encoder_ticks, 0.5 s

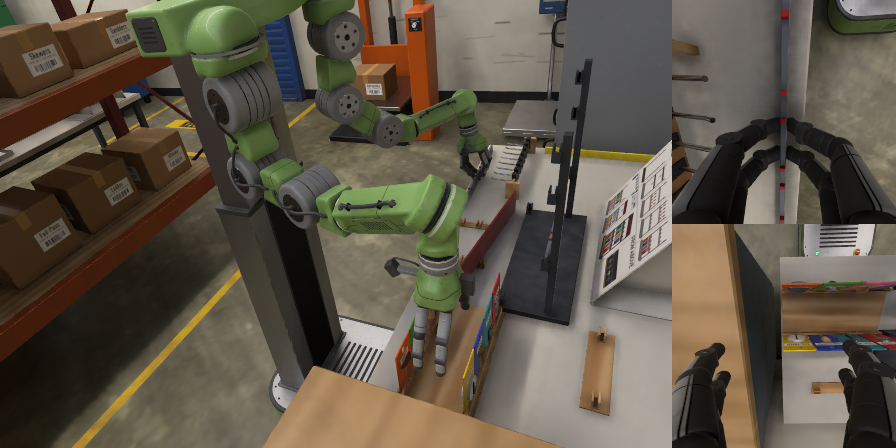R joints 20 -7 82 38 121 147 11, 501 -349 234, 0 0 -100, 0 100 0, 126, tips 18 -74 147, 18 74 147, -18 74 147, -18 -74 147. L joints 57 -8 40 59 41 -104 -25, 348 536 16, 18 0 -98, -98 2 -18, 0, tips 18 7 146, 18 -8 146, -18 -8 146, -18 8 146. Torso joints 752. Base. Camera 686 -875 863, -46 69 -56, 88 45 -17
2275,1965,2976,2480,3420,3721,2170,126,18,-74,147,18,74,147,-18,74,147,-18,-74,147,2694,1962,2504,2718,2517,868,1758,0,18,7,146,18,-8,146,-18,-8,146,-18,8,146,752,0,0,2048

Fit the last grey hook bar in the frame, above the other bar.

2275,1965,2976,2480,3420,3720,2170,126,18,-74,147,18,74,147,-18,74,147,-18,-74,147,2692,1937,2561,2740,2550,797,1803,0,18,-22,127,18,33,116,-18,32,117,-18,-32,116,752,0,0,2048
